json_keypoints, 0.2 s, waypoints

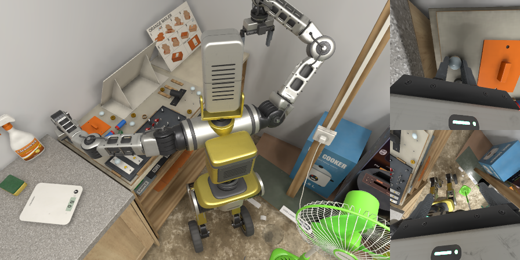R 317 -250 438, 0 0 -100, 0 -100 0, 110. L 420 684 26, 19 9 -98, 42 -91 0, 29. Base. Camera -552 229 1088, 61 -13 -78, -27 -96 -6
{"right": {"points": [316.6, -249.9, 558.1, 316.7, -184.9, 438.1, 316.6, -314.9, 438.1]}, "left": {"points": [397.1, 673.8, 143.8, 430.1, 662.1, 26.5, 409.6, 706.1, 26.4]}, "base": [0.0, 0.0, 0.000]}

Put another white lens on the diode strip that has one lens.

{"left": {"points": [395.4, 672.6, 158.8, 422.4, 673.3, 41.5, 414.4, 691.6, 41.4]}}
